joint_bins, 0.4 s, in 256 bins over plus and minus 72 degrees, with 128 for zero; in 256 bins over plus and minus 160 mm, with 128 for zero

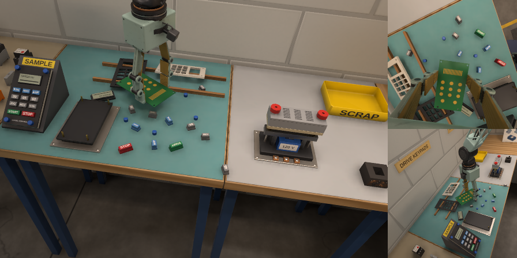R joints 21 37 108 0 34 101, 719 -263 85, 1 -1 -100, -85 53 -2, 95. Torso joints 146. Camera -35 -448 669, 71 5 -70, 13 -99 6

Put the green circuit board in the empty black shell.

124 125 135 127 124 71 130 128
